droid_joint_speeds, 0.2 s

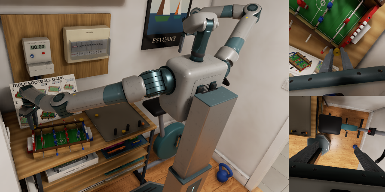R joints -15 130 22 117 127 -75 35, 461 -386 1377, 0 0 -100, 0 -100 0, 128. L joints 49 52 -47 45 68 -78 23, 611 669 922, 0 0 -100, -60 80 0, 24. Torso joints 917. Base. Camera -569 806 1903, 65 -54 -53, -57 -81 14

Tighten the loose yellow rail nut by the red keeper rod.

[0.00, 0.00, 0.00, -0.01, 0.01, -0.01, -0.01, 0.00, 0.09, 0.04, -0.25, -0.01, 0.18, 0.07, -2.01, 1.00, -0.004, 0.000, 0.000, 0.00]
